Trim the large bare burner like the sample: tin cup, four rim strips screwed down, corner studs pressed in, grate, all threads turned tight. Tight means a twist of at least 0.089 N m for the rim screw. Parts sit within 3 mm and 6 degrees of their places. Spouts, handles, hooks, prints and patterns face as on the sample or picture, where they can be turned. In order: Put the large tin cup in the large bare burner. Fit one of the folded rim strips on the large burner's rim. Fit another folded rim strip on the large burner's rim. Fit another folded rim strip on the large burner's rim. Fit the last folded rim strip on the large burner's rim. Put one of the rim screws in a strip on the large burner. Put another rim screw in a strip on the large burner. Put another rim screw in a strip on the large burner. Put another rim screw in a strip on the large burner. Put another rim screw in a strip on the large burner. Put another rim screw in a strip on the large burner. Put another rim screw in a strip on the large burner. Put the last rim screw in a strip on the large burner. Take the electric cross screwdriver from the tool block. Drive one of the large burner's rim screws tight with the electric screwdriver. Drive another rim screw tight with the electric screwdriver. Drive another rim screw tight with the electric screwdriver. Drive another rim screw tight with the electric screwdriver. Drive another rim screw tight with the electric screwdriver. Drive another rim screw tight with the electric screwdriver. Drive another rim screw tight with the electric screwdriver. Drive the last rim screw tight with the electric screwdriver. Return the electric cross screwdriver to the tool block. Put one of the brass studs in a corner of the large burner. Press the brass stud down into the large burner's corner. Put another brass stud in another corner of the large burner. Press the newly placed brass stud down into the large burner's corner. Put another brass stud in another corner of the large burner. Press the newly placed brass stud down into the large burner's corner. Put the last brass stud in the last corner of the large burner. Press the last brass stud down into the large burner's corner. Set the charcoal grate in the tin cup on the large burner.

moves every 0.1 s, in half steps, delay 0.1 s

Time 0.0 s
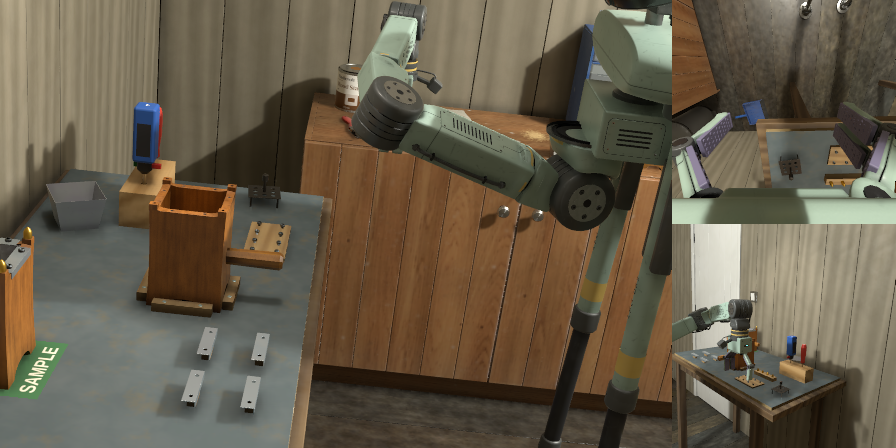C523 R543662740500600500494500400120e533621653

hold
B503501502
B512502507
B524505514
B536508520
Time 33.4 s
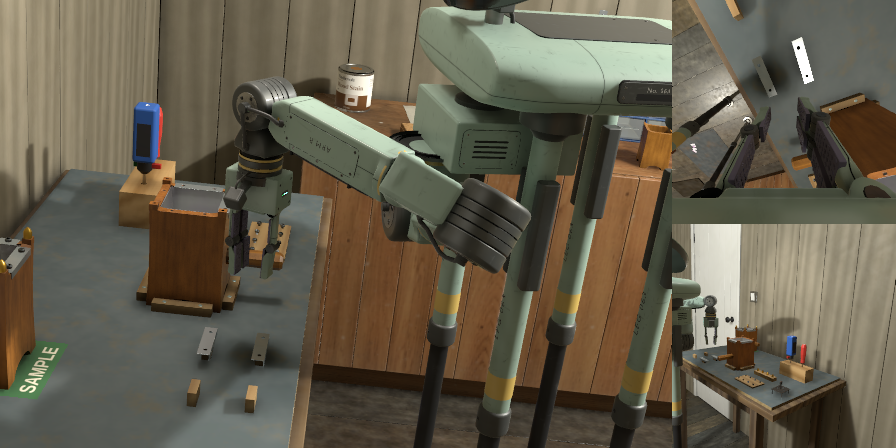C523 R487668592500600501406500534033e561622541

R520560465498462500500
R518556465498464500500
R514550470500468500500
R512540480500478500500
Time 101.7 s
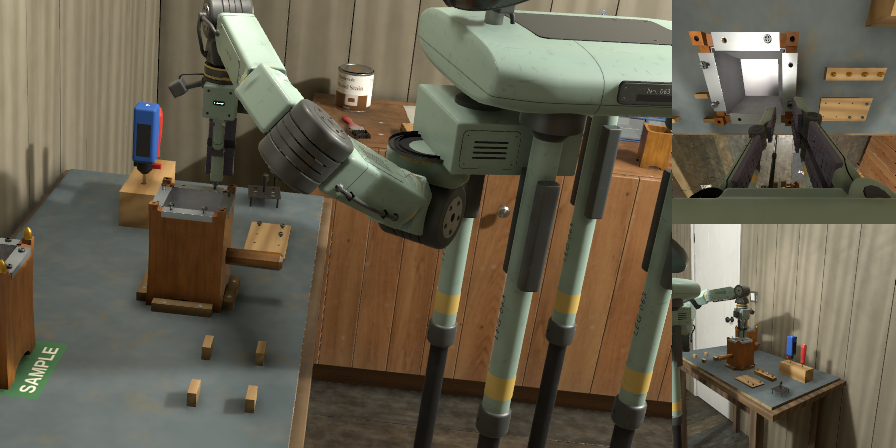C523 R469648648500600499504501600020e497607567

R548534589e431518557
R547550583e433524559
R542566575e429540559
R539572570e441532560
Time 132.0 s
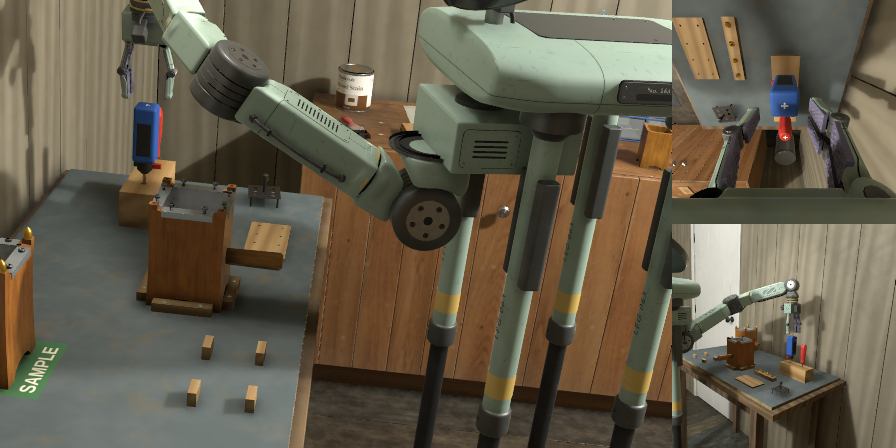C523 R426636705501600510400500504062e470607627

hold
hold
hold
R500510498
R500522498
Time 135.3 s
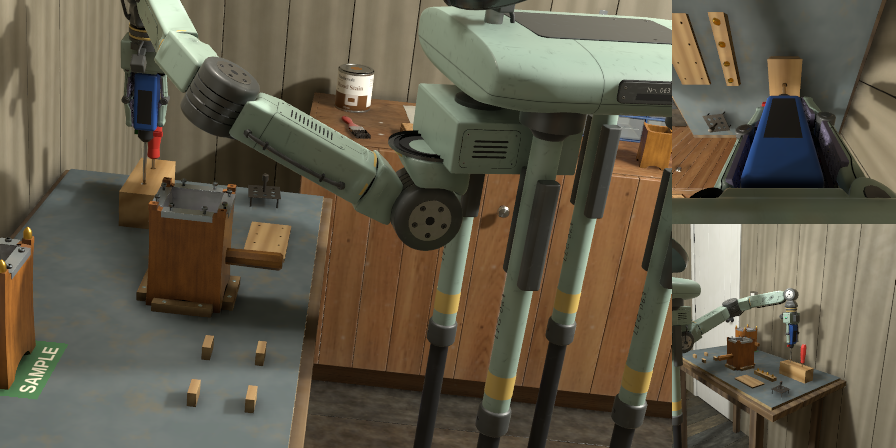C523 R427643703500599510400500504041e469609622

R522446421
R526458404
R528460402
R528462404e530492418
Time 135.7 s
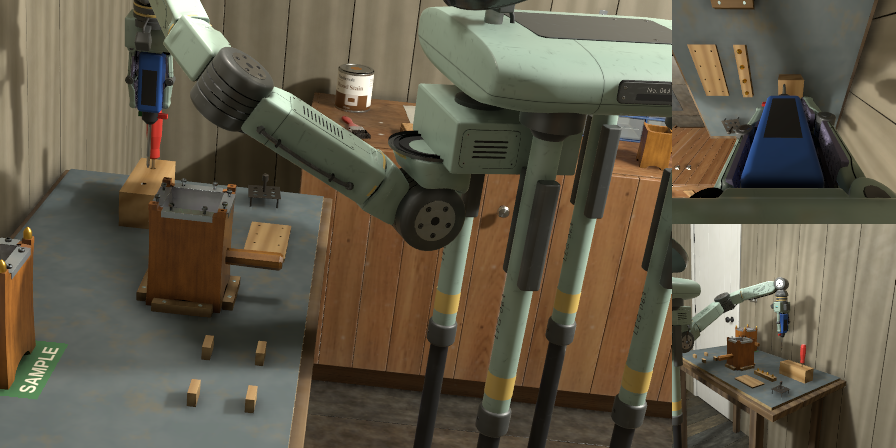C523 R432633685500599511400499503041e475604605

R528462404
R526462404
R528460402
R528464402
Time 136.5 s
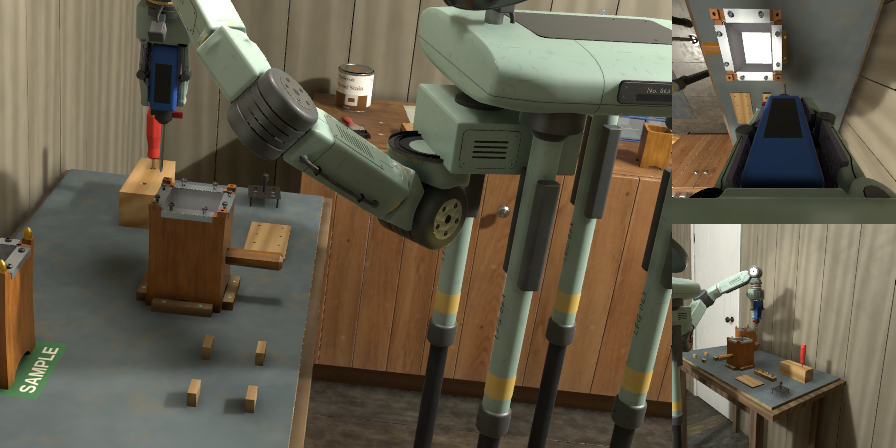C523 R444620644500599511400499503041e491603575

R511498460
R504498481
R501498494
hold
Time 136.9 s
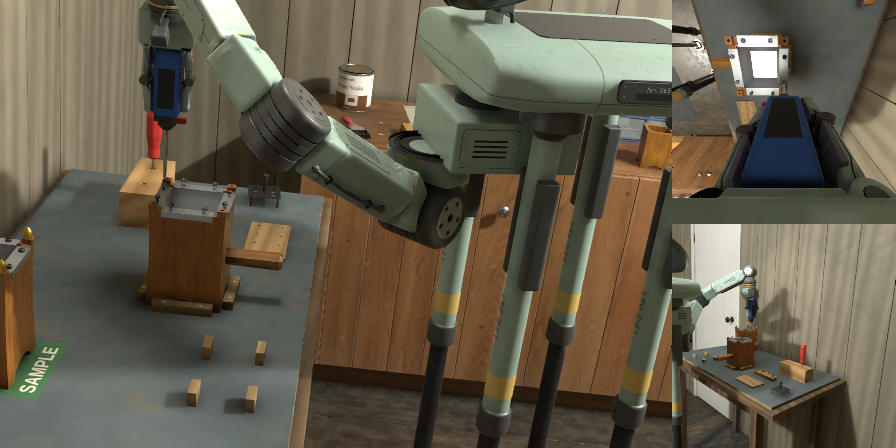C523 R445620639500599510400500504041e494604572

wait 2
R500502500
R500504500
R500508500
R500510500
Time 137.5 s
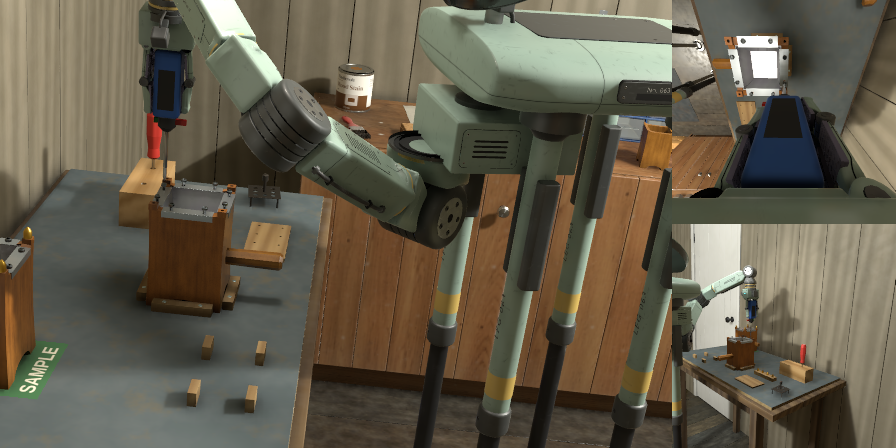C523 R445620639500599510400500504041e494605571

R500512500
R500512500
R500510500
R498512500
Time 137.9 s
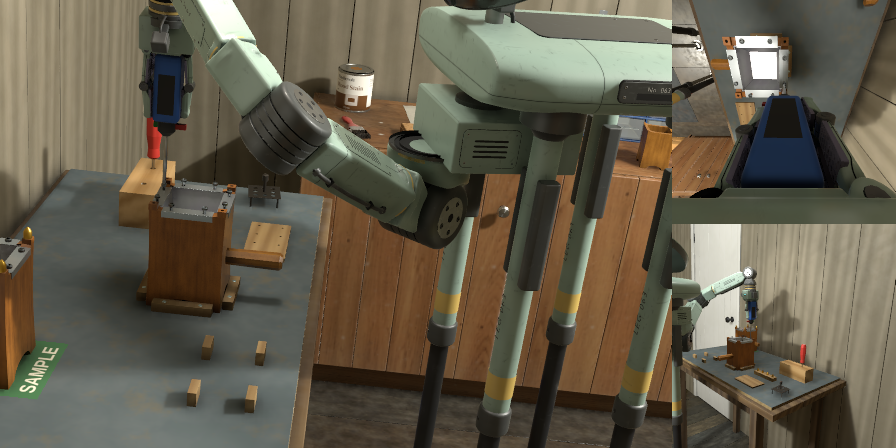C523 R445622639500600510400499503041e494605571

hold
R498512500
hold
R498514500
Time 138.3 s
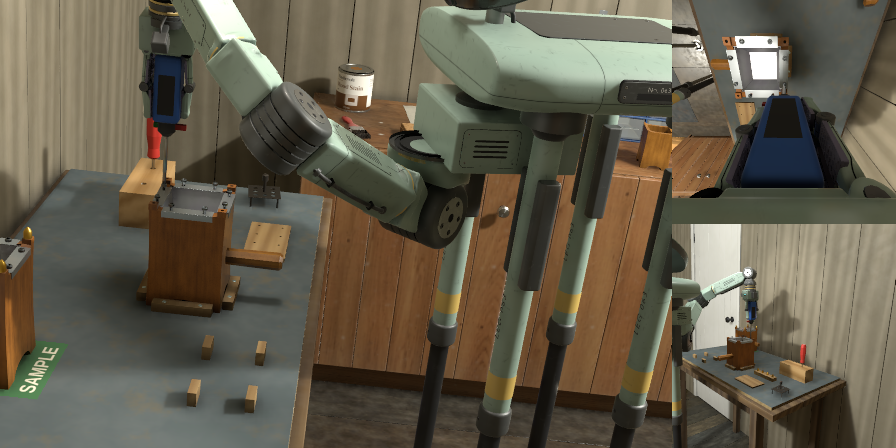C523 R445622639500600510400500503041e494605571

hold
hold
hold
R498512500
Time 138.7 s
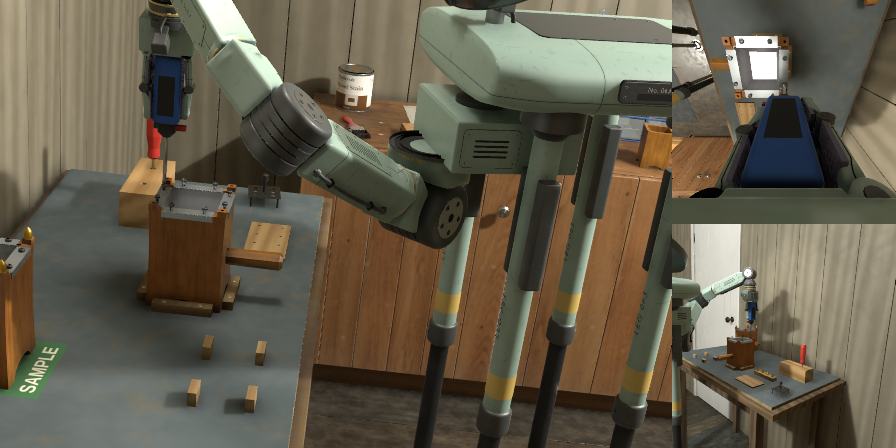C523 R445623639500600510400500503041e494605570

R500514500
hold
hold
R498512500
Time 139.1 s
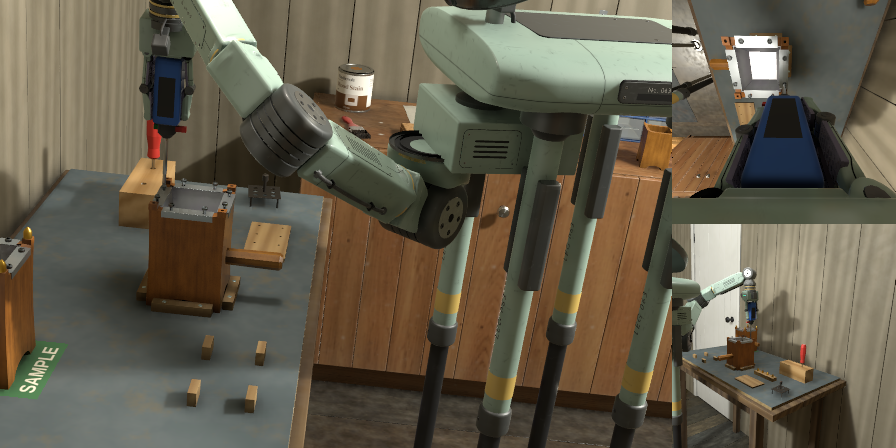C523 R446623639500599510400499503041e494606570

R498512502
R498512502
R498512500
R498512500
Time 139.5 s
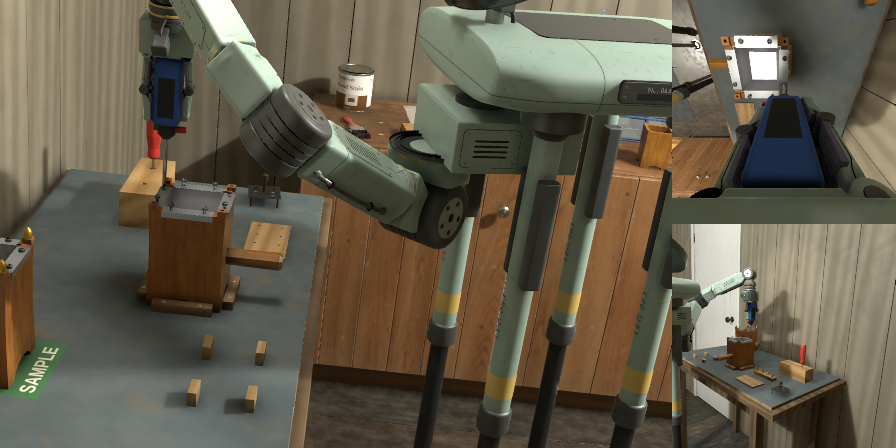C523 R445623639500600510400500503041e494606570

R498512500
hold
R500512500
R500512500
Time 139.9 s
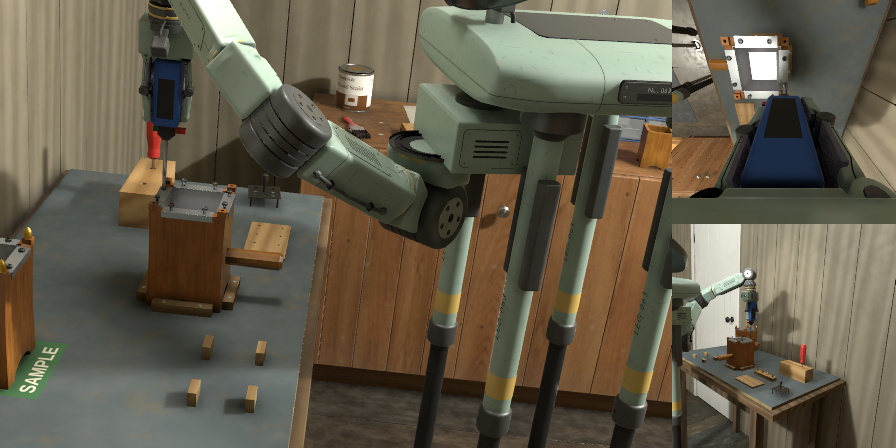C523 R445624639500599510400500503041e494606570

hold
hold
hold
hold
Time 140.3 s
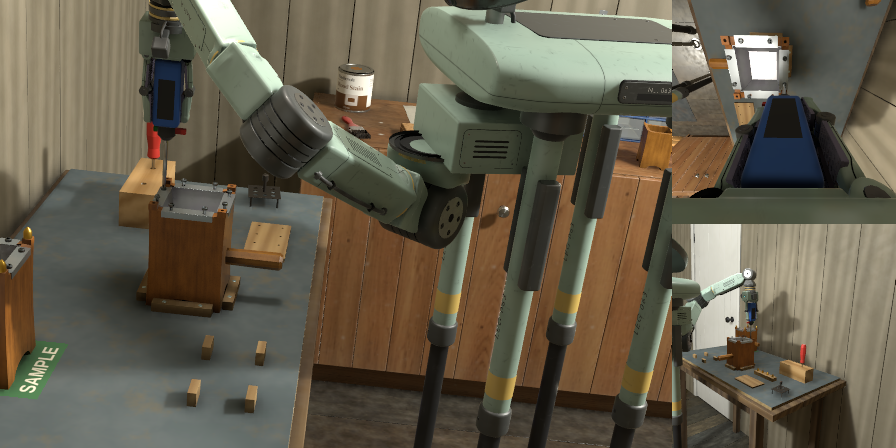C523 R445624639500599510400500502041e494606570

hold
hold
hold
R498506502
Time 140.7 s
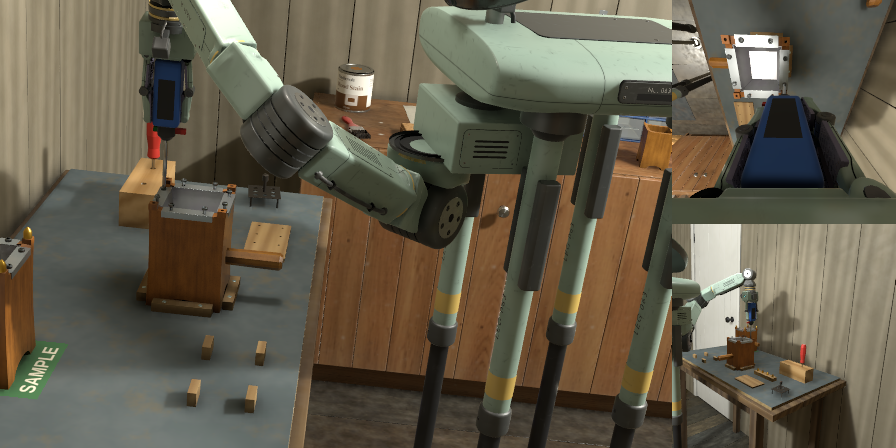C523 R445624639500599510400500501041e494606570

R498502502500504500500
R500500502500496500500
R500498502500488500500
R500492500500490500500
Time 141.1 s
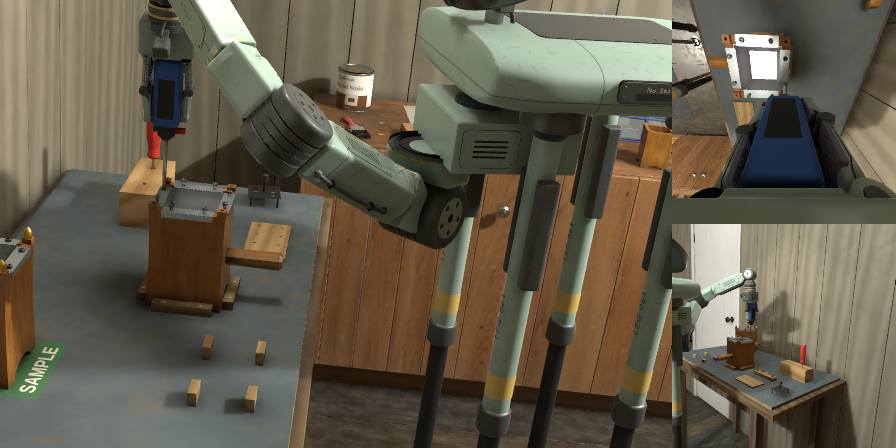C523 R445624639500600510400500498041e495605570

R500484500
R500480500
R500480498
R501488490500502500500
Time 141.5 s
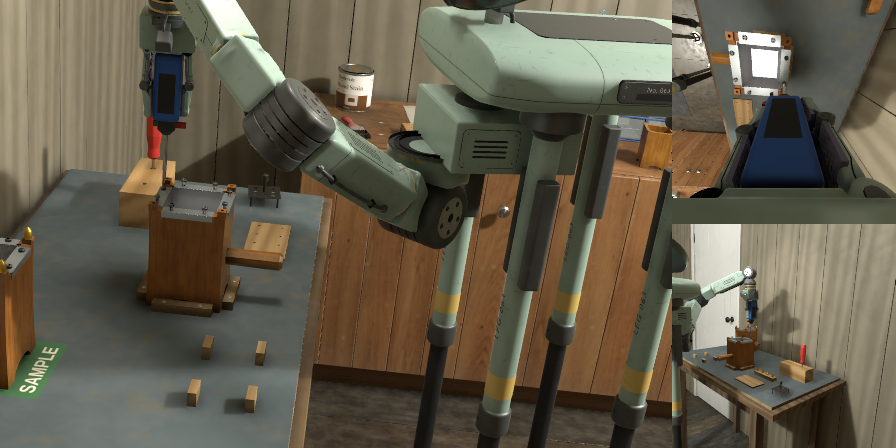C523 R445620639500599510400500496041e495603571

R501496476500504500500
R498498456500506500500e507522477
R497498442500510500500e511524472
R498498450500508500500
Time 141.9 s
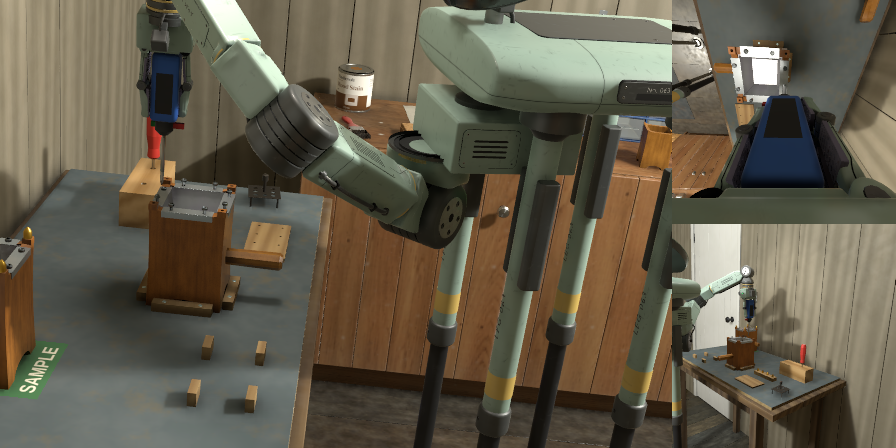C523 R445620630500599511400500501041e497606567

R499500464500506500500
R500504484
R499512494
R500514500
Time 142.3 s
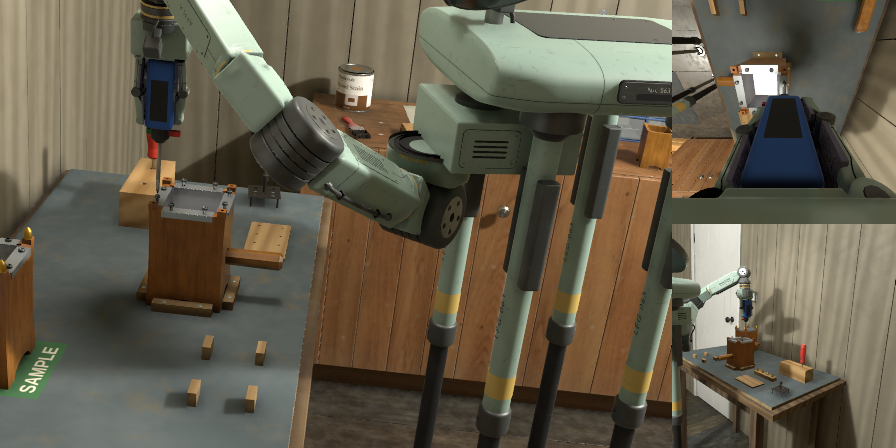C523 R445621626500599511400500504041e498608564

R500514500
R500512500
R498514500
hold
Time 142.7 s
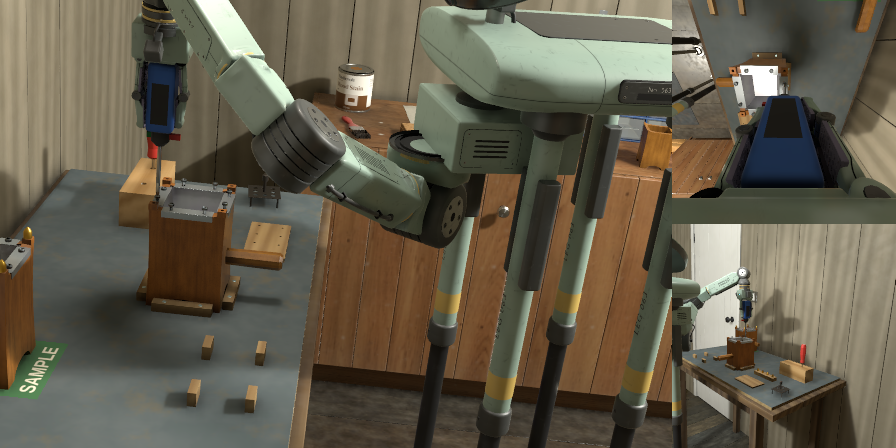C523 R445622626500599511400499503041e499609564

hold
R498514500
hold
R498514500
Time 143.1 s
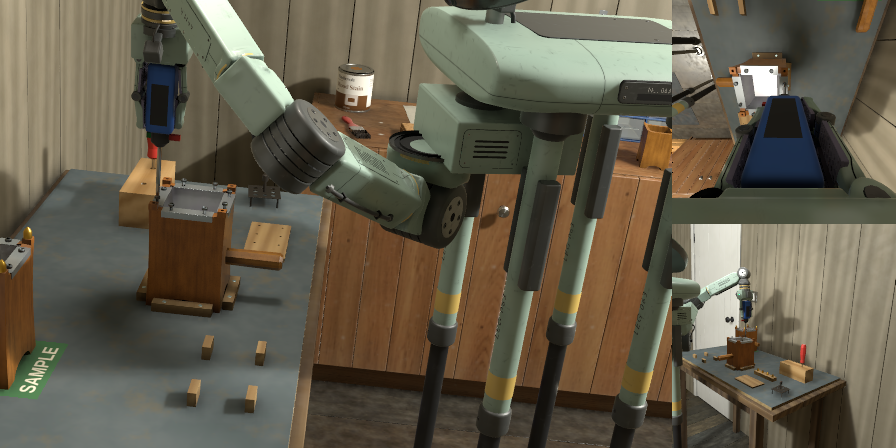C523 R445622626500599511400499503041e499609564

R498514502
R498514502
R498514500
R498514500
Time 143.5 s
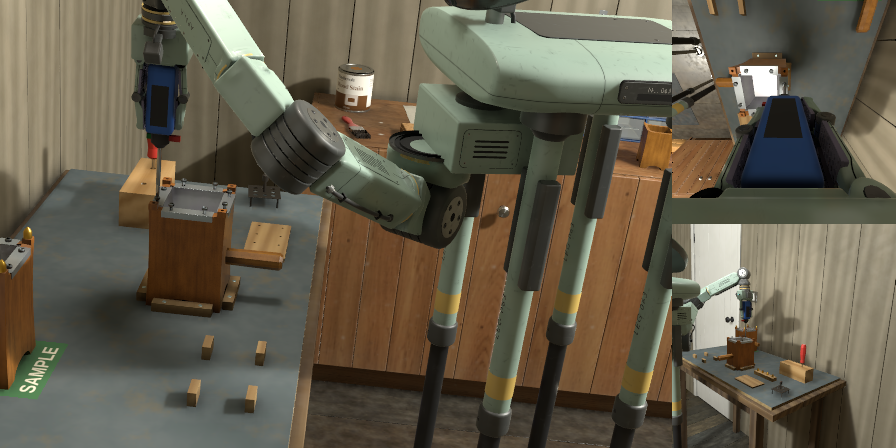C523 R445623626500599511400499503041e499609564

R498514500
hold
R498514500
hold
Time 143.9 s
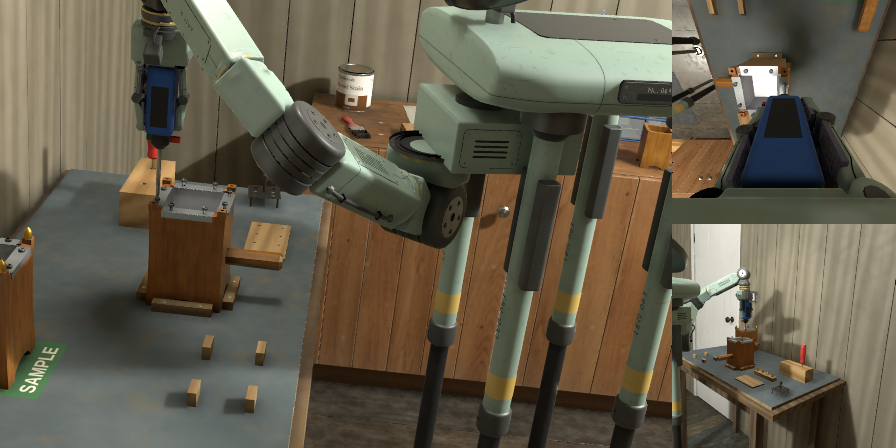C523 R445623626500599511400499503041e499609564

R498514500
hold
R498514500
hold
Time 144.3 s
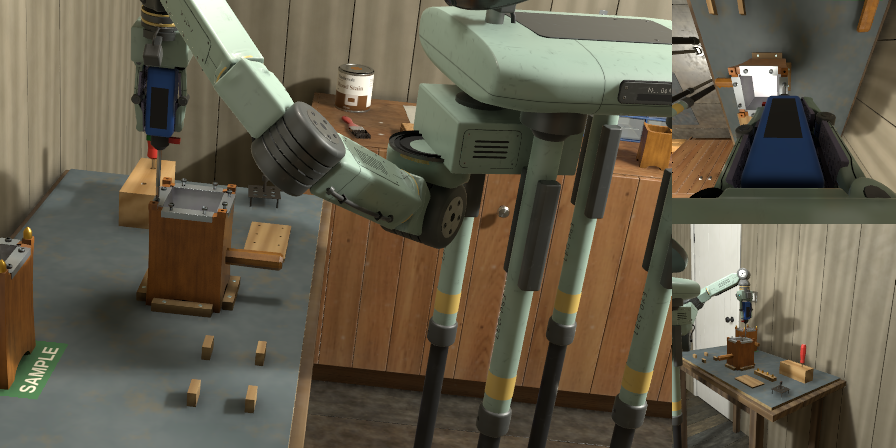C523 R445623626500599511400499503041e499609563

R498514502
hold
R498514500
hold
